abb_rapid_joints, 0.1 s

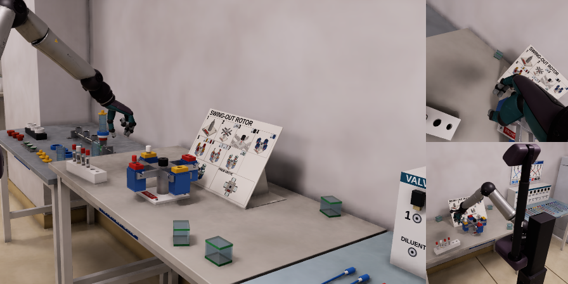R joints -43 46 -24 87 3 15 26, 634 250 192, 2 2 -100, 100 4 2, 36, tips 15 21 124, 24 72 125, 7 73 125, -10 41 65, -21 40 59. Torso joints 754. Base. Camera -146 -1378 589, 58 78 -23, 81 -59 3
MoveAbsJ [-42.6,45.9,-24.1,86.8,2.9,14.7,26.0], vmax, fine, tool0;
g_MoveTo 36.1;
Set_thumb [14.9,21.0,124.1];
Set_index [23.9,71.7,124.9];
Set_middle [6.6,72.6,125.3];
Set_ring [-10.2,41.3,65.2];
Set_little [-21.4,39.6,59.0];
Set_torso [754.5];
Set_base [0.0,0.0,0.0];

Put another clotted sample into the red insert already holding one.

MoveAbsJ [-54.1,47.3,-29.3,86.3,2.9,17.8,32.6], vmax, fine, tool0;
g_MoveTo 36.5;
Set_thumb [15.0,21.0,124.2];
Set_index [23.9,71.8,124.9];
Set_middle [6.7,72.6,125.3];
Set_ring [-10.2,40.2,65.6];
Set_little [-21.0,39.7,59.3];
Set_base [0.2,0.0,0.0];
